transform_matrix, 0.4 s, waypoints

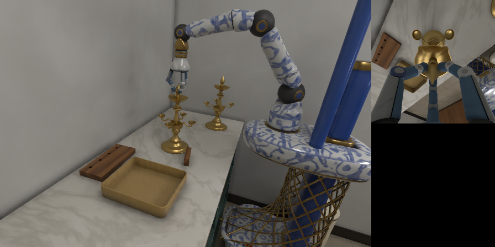R 563 121 317, 0 1 -100, -98 -21 -1, 24, tips 0 -20 146, 17 9 146, -17 10 146. Base. Camera 203 1038 555, 30 -87 -39, -93 -35 7
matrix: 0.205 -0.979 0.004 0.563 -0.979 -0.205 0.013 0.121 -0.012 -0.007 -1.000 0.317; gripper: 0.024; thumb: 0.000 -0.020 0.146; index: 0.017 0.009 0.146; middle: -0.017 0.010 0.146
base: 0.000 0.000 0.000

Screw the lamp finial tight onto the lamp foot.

matrix: 0.093 -0.996 0.006 0.562 -0.996 -0.093 0.012 0.123 -0.012 -0.007 -1.000 0.317; gripper: 0.009; thumb: 0.000 0.005 0.133; index: -0.014 -0.005 0.123; middle: 0.012 -0.010 0.124
